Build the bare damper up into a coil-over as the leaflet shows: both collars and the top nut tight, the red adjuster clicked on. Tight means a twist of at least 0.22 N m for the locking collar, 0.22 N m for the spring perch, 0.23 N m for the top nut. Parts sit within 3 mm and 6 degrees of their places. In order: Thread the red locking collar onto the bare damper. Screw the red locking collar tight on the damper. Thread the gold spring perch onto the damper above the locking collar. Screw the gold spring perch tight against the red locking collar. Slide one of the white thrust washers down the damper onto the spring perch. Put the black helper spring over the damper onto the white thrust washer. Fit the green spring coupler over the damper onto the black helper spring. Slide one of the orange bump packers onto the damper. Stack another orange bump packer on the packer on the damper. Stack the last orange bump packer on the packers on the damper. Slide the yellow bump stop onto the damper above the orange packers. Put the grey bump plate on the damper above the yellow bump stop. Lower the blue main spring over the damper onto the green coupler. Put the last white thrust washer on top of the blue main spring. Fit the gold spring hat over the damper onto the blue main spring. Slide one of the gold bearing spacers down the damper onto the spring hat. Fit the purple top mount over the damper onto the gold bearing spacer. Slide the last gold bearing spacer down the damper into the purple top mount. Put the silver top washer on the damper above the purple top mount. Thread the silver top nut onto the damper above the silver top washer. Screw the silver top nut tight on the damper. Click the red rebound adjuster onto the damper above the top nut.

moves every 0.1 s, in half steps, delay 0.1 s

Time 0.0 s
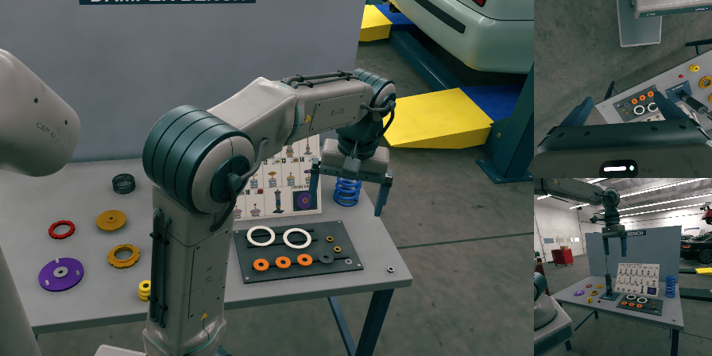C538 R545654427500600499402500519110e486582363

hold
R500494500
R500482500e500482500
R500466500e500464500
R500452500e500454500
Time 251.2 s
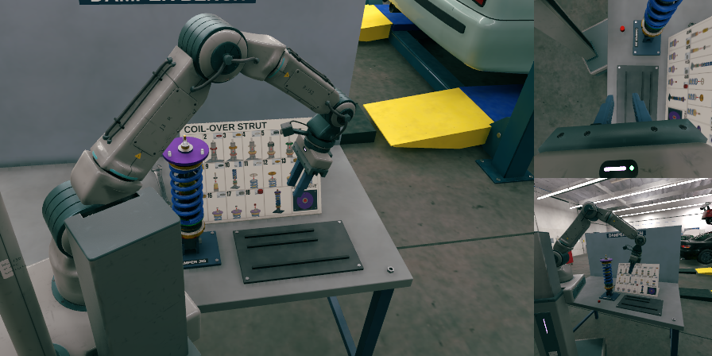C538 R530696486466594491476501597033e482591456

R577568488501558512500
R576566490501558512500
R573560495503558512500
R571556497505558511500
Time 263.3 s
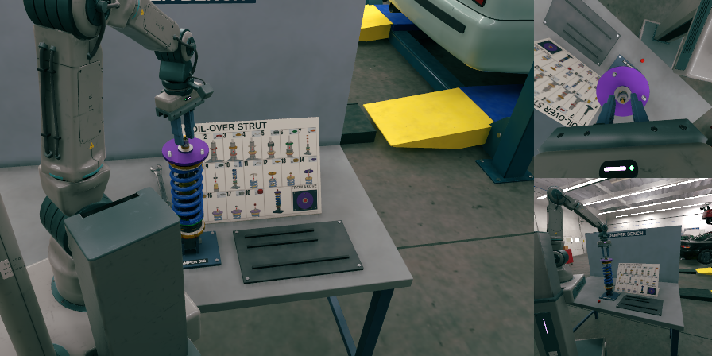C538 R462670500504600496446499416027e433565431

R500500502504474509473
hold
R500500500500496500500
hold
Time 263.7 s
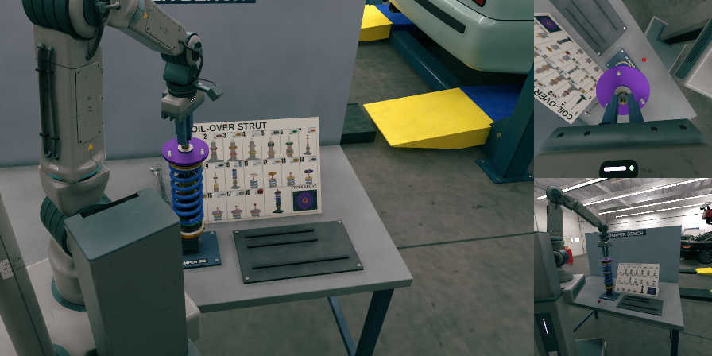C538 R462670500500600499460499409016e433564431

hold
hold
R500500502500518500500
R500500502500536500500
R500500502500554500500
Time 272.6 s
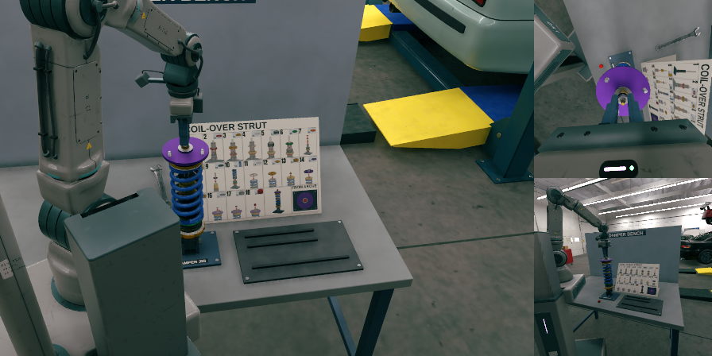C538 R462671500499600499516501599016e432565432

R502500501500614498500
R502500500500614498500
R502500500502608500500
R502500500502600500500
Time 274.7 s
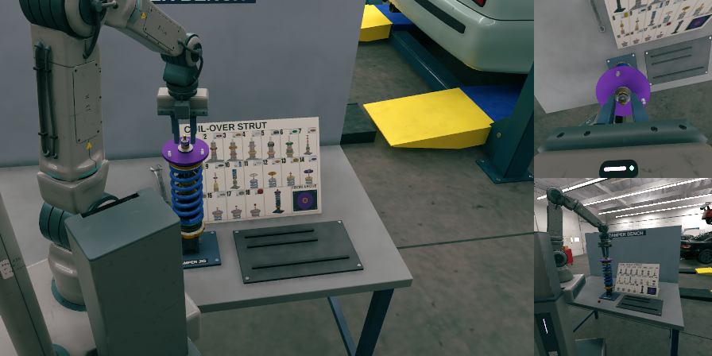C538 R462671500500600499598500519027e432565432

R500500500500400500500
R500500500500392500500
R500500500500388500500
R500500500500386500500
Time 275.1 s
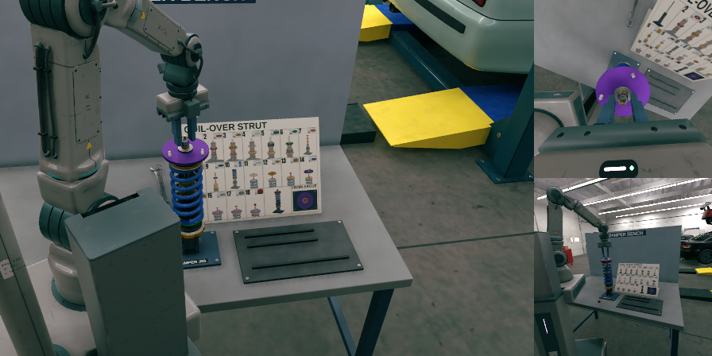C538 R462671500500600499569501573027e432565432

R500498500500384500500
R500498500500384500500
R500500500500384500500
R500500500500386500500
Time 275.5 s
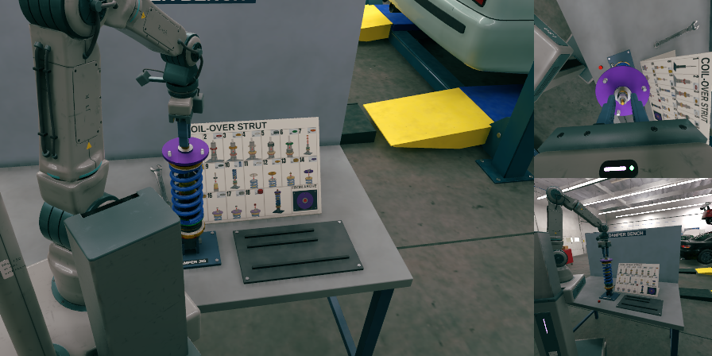C538 R462671500500600499482501598027e432565431

R500500500500386498500
R500500500500384498500
R500500500498384500500
R500500500498386500500
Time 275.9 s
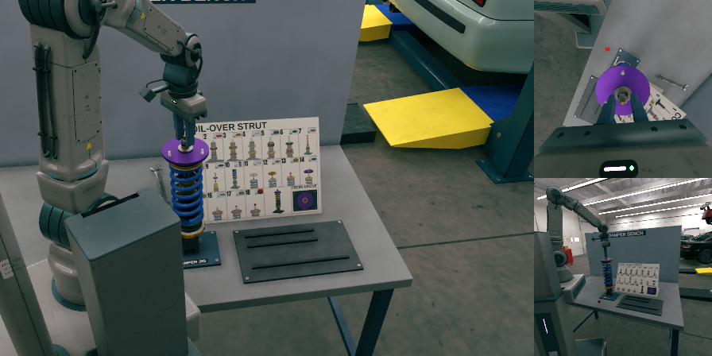C538 R462671500500600499415500553027e432565432

R500500500500386500500
R500500500500384500500
R500500500500384500500
R500500500500386500500e508500498
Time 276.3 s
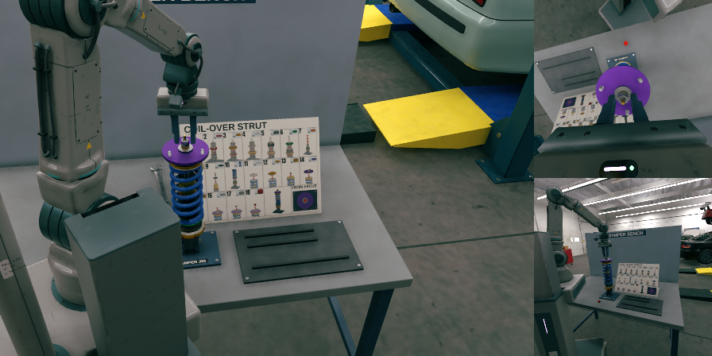C538 R462671500500600499404500473027e432565432

R500500500500386500500
R501500498500380500500
R500500500500382500500
R500500500500392498500
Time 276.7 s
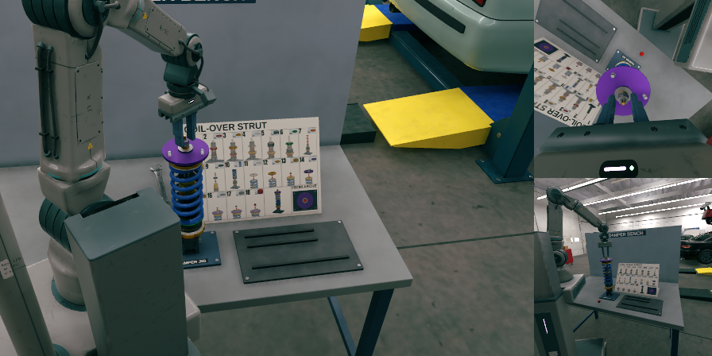C538 R462671500499600499454499411027e433564431

R500500500500400498500
R500500500500416500500
R500500500500432500500
R500500500500450500500
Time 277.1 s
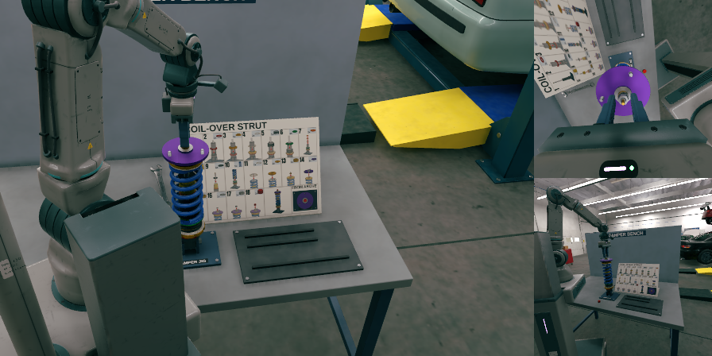C538 R462671500500600499514499401027e433564431

R500500500500464500473
R500500500500482500500
hold
R500500500500500500500
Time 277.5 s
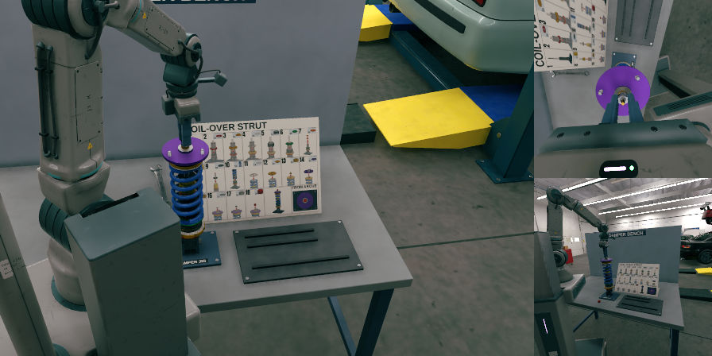C538 R462671500500600499540499408016e433564431

R500500500500502500500
R500500500500516500500
R500500500500534500500
R500500500500554500500
R500500500500570500500
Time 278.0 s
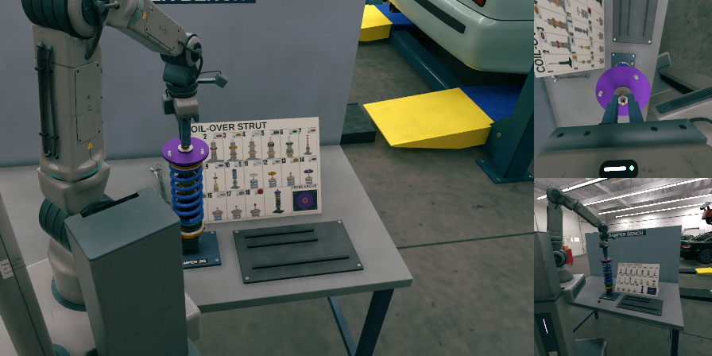C538 R462671500500600499530499404016e433564431

R500500500500588500500
R500500502500600500500
R500500502500608500500
R500500502502612500500
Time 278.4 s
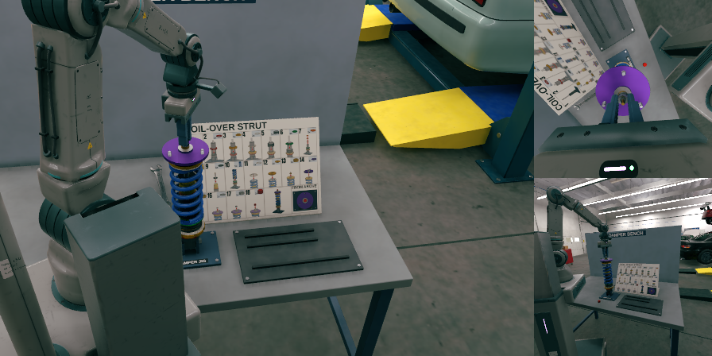C538 R462671500500600499470499405016e433564431

R500500502502616500500
R500500502502616500500
R500500502502614500500
R500500502500614500500
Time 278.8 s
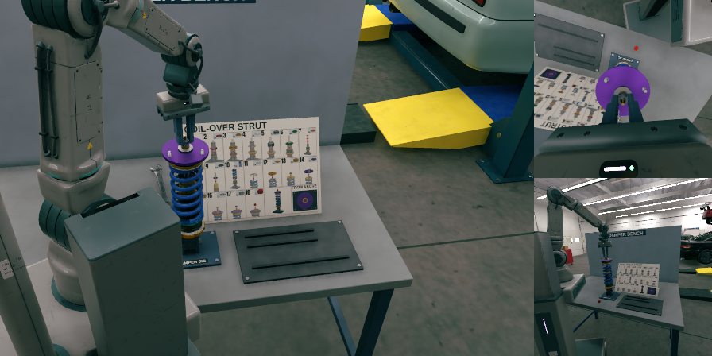C538 R462671499500600499406499467016e432564432

R500500502500616500500
R500500502501616498500
R500500502500614498500
R500500502500614500500
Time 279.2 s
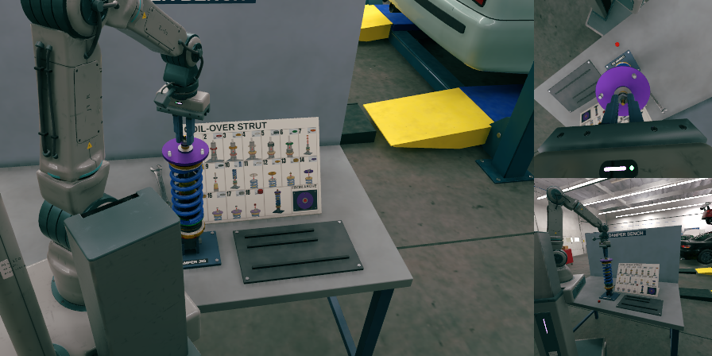C538 R462671499500600499412500547016e432565432

R500500502500614500500
R500500502500616498500
R500500502501616498500
R500500502500614500500
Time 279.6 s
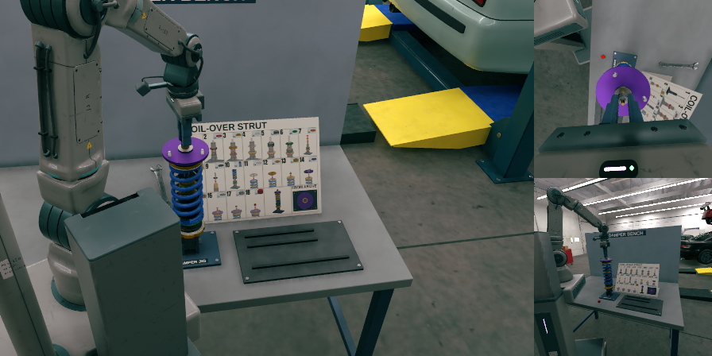C538 R462671500500600499465501594016e432565432

R500500502500614500500
R500500502500616500500
R500500502500616500500
R500500502500614500500
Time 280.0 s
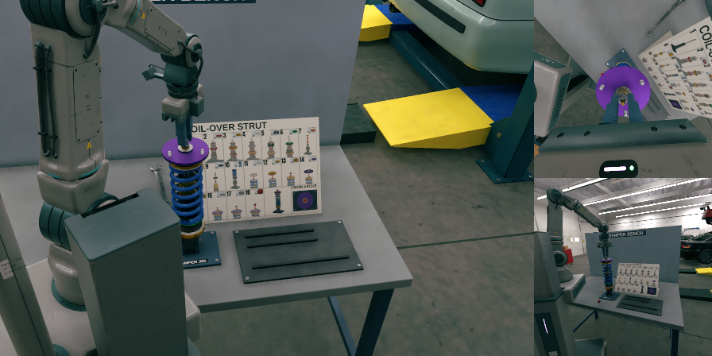C538 R462671500500600499555501583016e432565432

R500500500500608500500
R500500500501600498500
R500500500500584498500
R500500500500568500500
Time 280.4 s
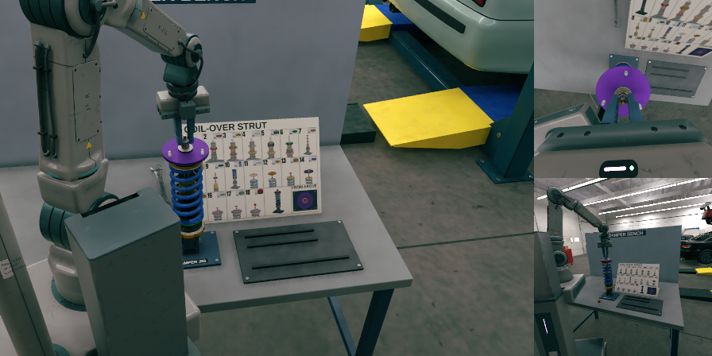C538 R462671500500600499597500523016e432564432

R500500500500550500500
R500500500500534500500
R500500500500518500500
hold
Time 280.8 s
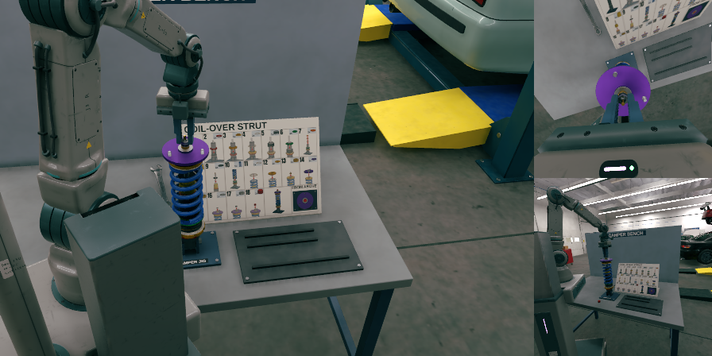C538 R462671500500600499600500491016e431564432

hold
R500500500500500500511
hold
hold
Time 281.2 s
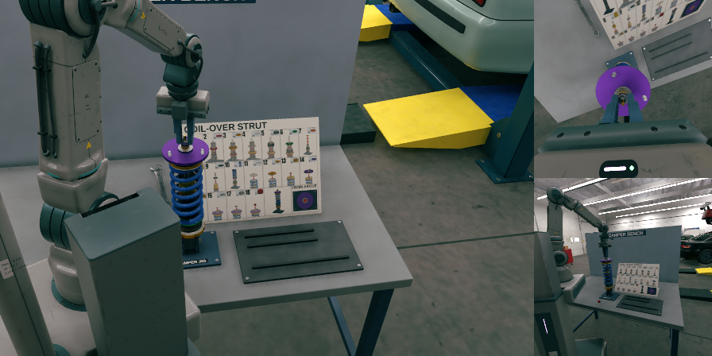C538 R462671500500600499599500489018e431564432

hold
R500500500500498500500
R500500500500484500500
R500500500500466500500
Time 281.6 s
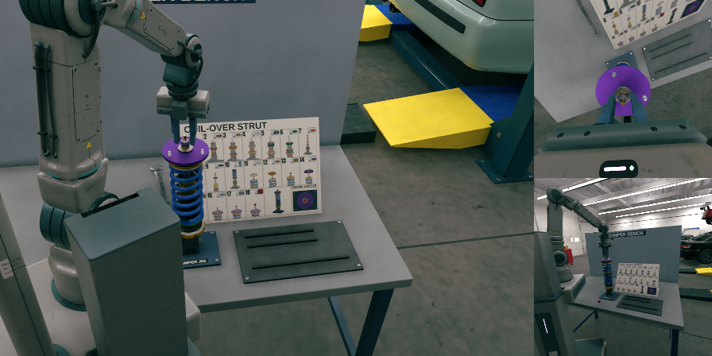C538 R462671500500600499600500491027e431565432

R500500500500446500500
R500500500500430500500
R500500500500414500500
R500500500500400500500
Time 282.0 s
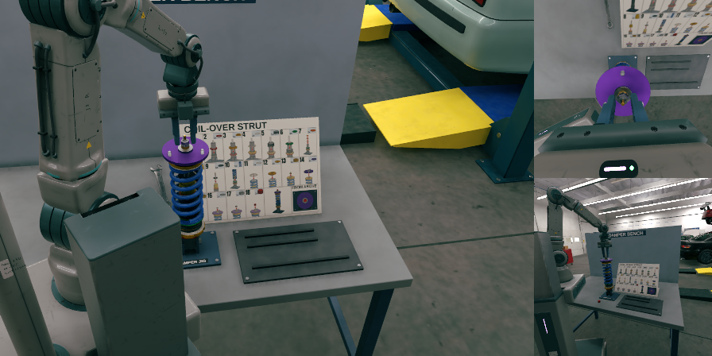C538 R462671500500600499591500541027e432564432

R500500500500390500500
R500500500500386500500
R500498500500386500500
R500498500500386500500
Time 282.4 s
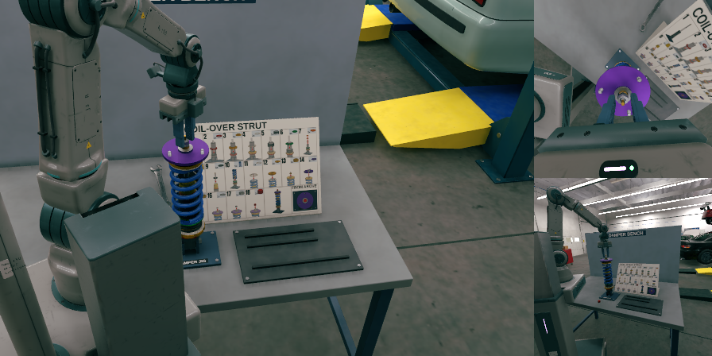C538 R462671500500600499534501594027e431564432

R500500500500386500500
R500502500498384500500
R500500500498384500500
R500500502500386500500
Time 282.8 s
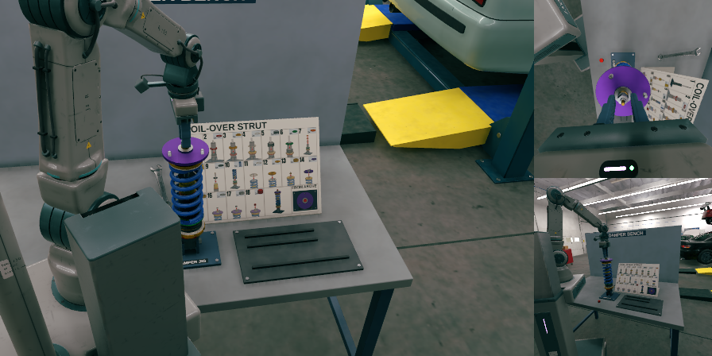C538 R462671500500600499453501588027e432565432

R500500500500386500500
R500500500500386500500
R500500500500384500500
R500500500500384500500
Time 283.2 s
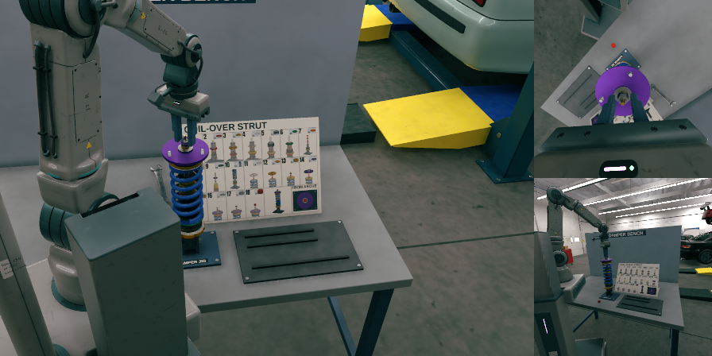C538 R462671500500600499403500525027e432564432

R500500500500386498500
R500500500500386498500
R500500500498384500500
R500500500498384500500
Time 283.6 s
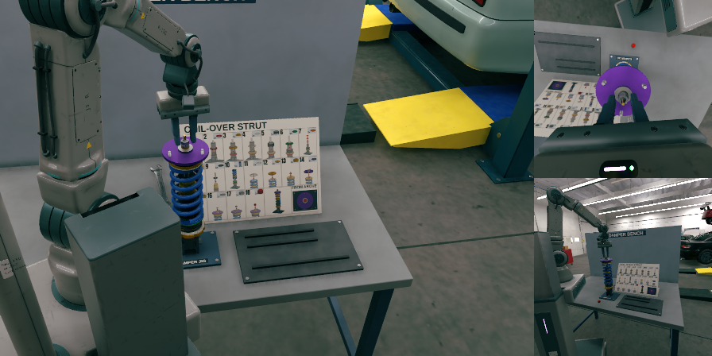C538 R462671500500600499416500445027e432564432

R500500500500386500500
R500498500500386500500
R500498500500392500500
R500500500500400500500
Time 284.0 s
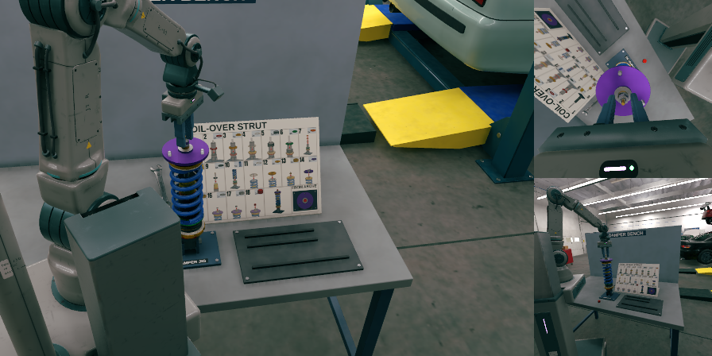C538 R462671500500600499473499404027e432564432

R500502500500416500500
R500500500500432500500
R502500500500450500500
R502500500500466500473
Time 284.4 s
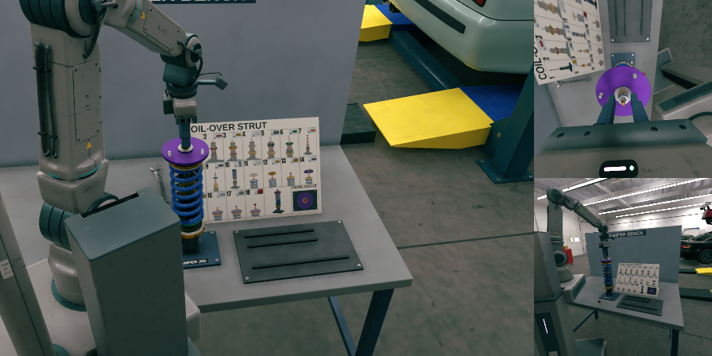C538 R462671500500600499530499404027e432564432

R500500500500482500500
hold
hold
R498500500500504500500
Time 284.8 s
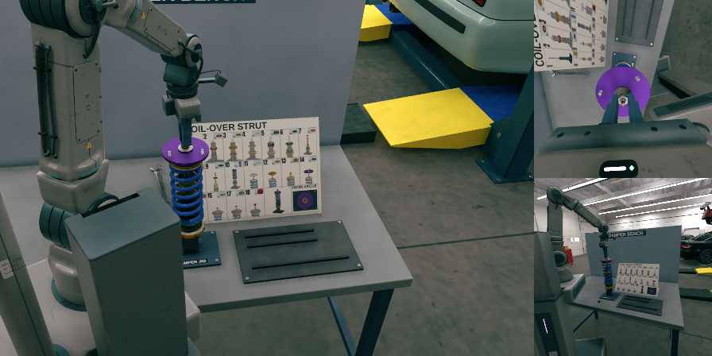C538 R462671500500600499541499409016e432564432

R500500500500516500500
R500500500500534500500
R500500500500554500500
R498500500500570500500
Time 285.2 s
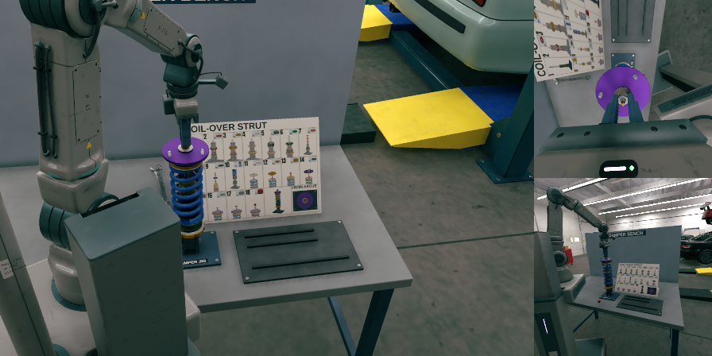C538 R462671500500600499519499402016e432564432

R498500500500586500500
R498500500500600500500
R498500500500610500500
R499500502500614500500
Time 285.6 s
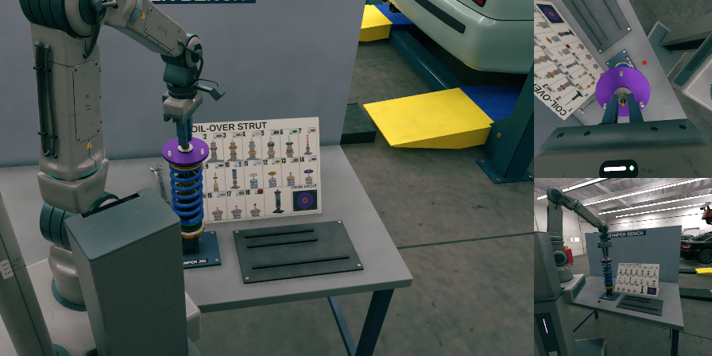C538 R462671499500600499461499408016e432565432

R499500502502614500500
R499500502502614500500
R500500502502614500500
R500500502502614500500
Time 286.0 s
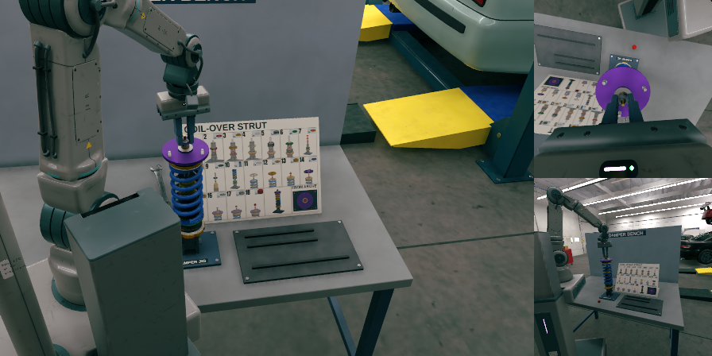C538 R462671499500600499403500476016e431565432

R500500502502616500500
R501500504502616500500
R501500504502614500500
R501500504502614500500
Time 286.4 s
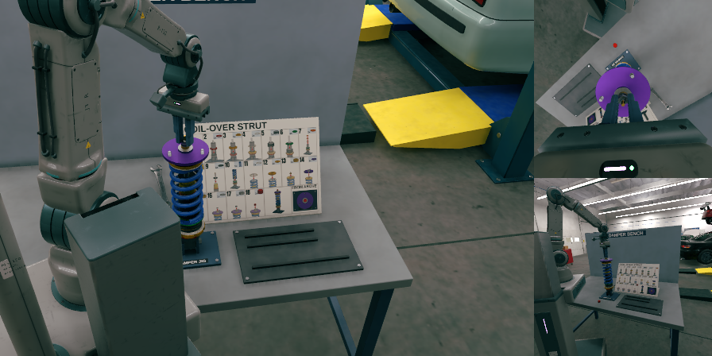C538 R462672499500600499412500547016e431565432

R501500504502616500500
R502500501500616498500
R502500501500614498500
R502500501501614498500
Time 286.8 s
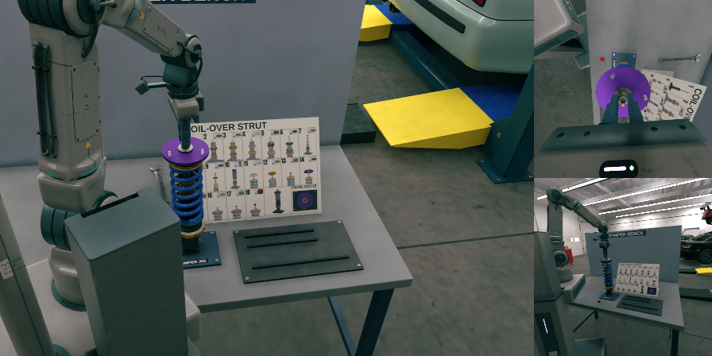C538 R462672499500600499485501599016e431565432

R502500501501616498500
R502500501500616500500
R502500501500614500500
R502500500500614500500
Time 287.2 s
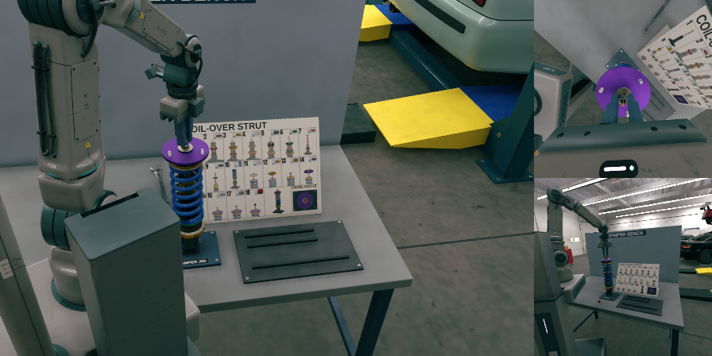C538 R462672500500600499563501578016e431565433

R502500500500608498500
R502500500500600498500e507500496
R502500500500584500500
R502500500502574500500
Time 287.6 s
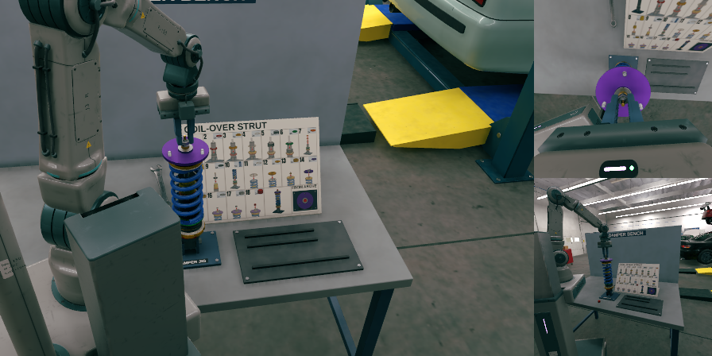C538 R462672500500600499596501526016e431565433

R502500500500554498500
R500500500500534498500
R500500500500518500500
hold
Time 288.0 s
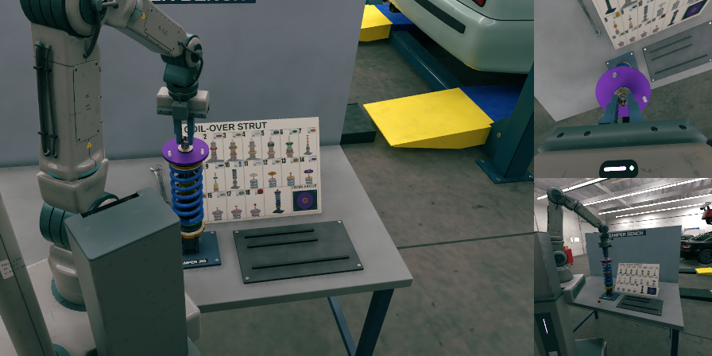C538 R462672500500600499600500491016e432565432

hold
R500500500500500500511
hold
hold
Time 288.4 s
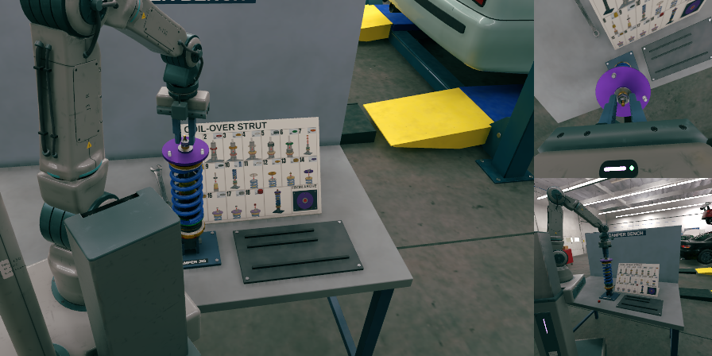C538 R462672500500600499599500489027e432565432

hold
R500500500500496500500
R500500500500484500500
R500500500500466500500
R500500500500446500500
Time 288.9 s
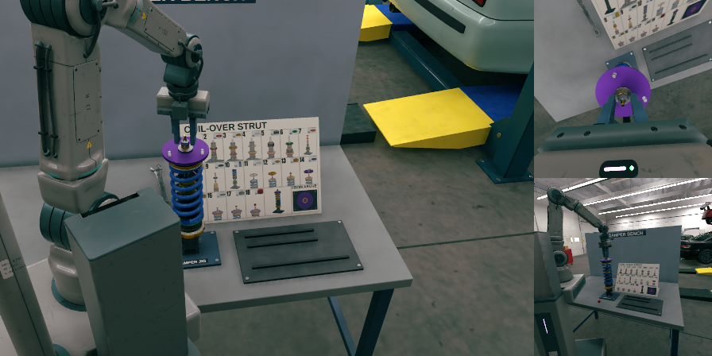C538 R462672500500600499600500497027e432565432

R500498498500430500500
R500498498500414500500
R500500500500400500500
R500502500500392500500
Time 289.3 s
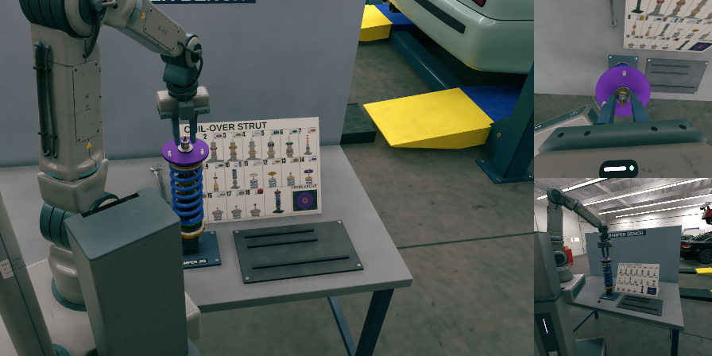C538 R462671500500600499587500549027e432565432

R502500500500388500500
R500500500500386500500
R500500500500384500500
R500500500498384500500
